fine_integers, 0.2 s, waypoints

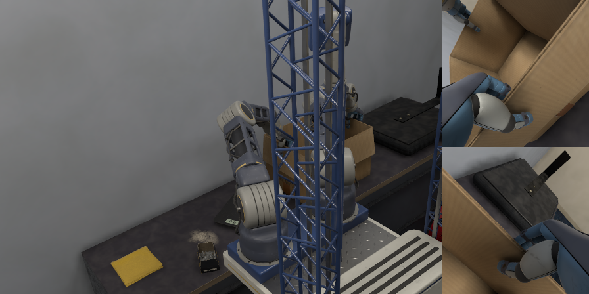R 657 -718 201, 11 13 -99, 1 -99 -13, 14, tips 13 24 104, 18 50 106, 3 51 106, -11 50 103. L 678 -344 202, 6 14 -99, -1 99 14, 11, tips 13 -26 105, 18 -49 106, 4 -50 105, -10 -51 102. Camera -673 760 1242, 75 -45 -49, -56 -82 -11
65716,-71784,20115,-30087,-79,-1643,1395,1287,2405,10436,1763,5041,10559,342,5079,10557,-1060,4951,10297,67815,-34366,20178,-67,30757,2118,1093,1285,-2572,10499,1766,-4859,10588,357,-4991,10543,-1044,-5066,10241

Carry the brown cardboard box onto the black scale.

65729,-71729,20152,-30081,-83,-1641,0,1284,2701,10433,1761,4608,10546,344,4652,10543,-1051,4848,10219,67824,-34363,20193,-72,30758,2115,0,1288,-2663,10485,1767,-4516,10541,357,-4492,10543,-1045,-4460,10242
